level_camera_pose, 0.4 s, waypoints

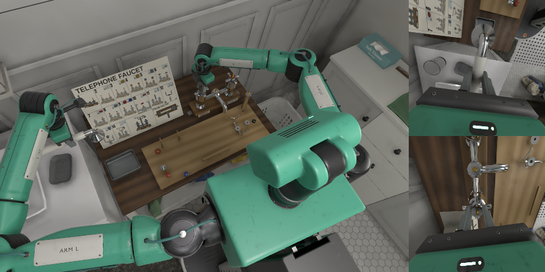R 51 960 764, 1 100 0, 59 -1 -81, 25. L -405 799 387, 0 100 0, 49 0 -87, 23. Base. Camera 1141, 6 88 46, 100 -7 0
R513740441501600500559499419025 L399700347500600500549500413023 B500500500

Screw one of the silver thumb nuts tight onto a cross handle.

R513740441501600499503499400000 L399699347500600500549500413000
